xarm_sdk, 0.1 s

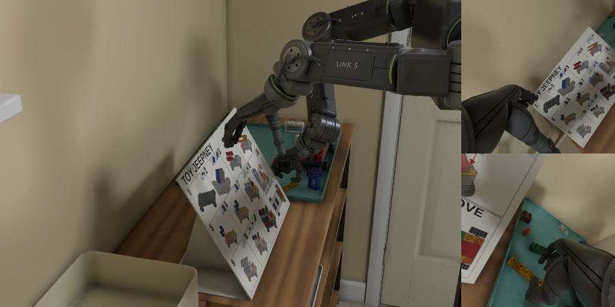R 407 -200 812, 0 0 -100, 81 -58 0, 15, tips 14 20 91, 14 58 91, 5 37 63, -8 34 55, -17 33 50. L 483 259 1119, 0 0 -100, -91 42 0, 81, tips 13 10 103, 18 -89 104, 3 -90 105, -11 -90 102, -24 -88 86. Base. Camera 465 1296 1570, 6 -91 -41, -100 -6 -1
right.set_servo_cartesian([406.6, -200.1, 811.9, 179.9, -0.1, 54.5])
right.set_gripper_position(154)
right.move_thumb(13.6, 20.3, 90.7)
right.move_index(14.2, 58.4, 91.4)
right.move_middle(5.2, 36.7, 62.6)
right.move_ring(-8.2, 33.8, 55.1)
right.move_little(-17.5, 32.7, 50.1)
left.set_servo_cartesian([482.6, 259.0, 1118.5, -180.0, 0.0, -115.1])
left.set_gripper_position(850)
left.move_thumb(12.7, 10.4, 103.3)
left.move_index(17.7, -89.0, 104.2)
left.move_middle(3.3, -89.6, 105.2)
left.move_ring(-10.5, -90.1, 102.1)
left.move_little(-23.6, -87.9, 85.7)
base.move(0.0, 0.0, 0.0)

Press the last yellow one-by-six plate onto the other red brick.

right.set_servo_cartesian([406.2, -201.4, 794.4, 179.8, -0.1, 54.5])
right.set_gripper_position(150)
right.move_thumb(13.6, 20.4, 90.1)
right.move_index(14.1, 58.0, 91.6)
right.move_middle(5.1, 36.7, 62.8)
right.move_ring(-8.2, 34.1, 54.9)
right.move_little(-18.1, 32.7, 50.3)
left.set_servo_cartesian([482.8, 258.9, 1118.5, -180.0, 0.1, -115.1])
base.move(0.0, 0.1, 0.0)
